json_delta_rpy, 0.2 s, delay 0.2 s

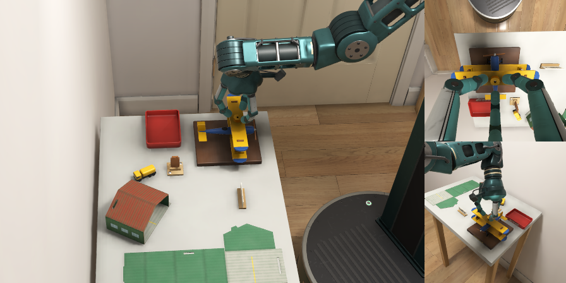R 467 -214 118, 0 0 -100, 81 58 1, 32, tips 0 -24 153, 21 12 152, -21 12 152. Base. Camera 1143 824 1362, -34 -58 -74, -88 47 4

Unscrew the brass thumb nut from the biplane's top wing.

{"arm": {"position": {"x": 0.0, "y": 0.0, "z": -8.1}, "rotation": {"roll": 0.0, "pitch": 0.1, "yaw": -3.2}, "grip": 0.22}}
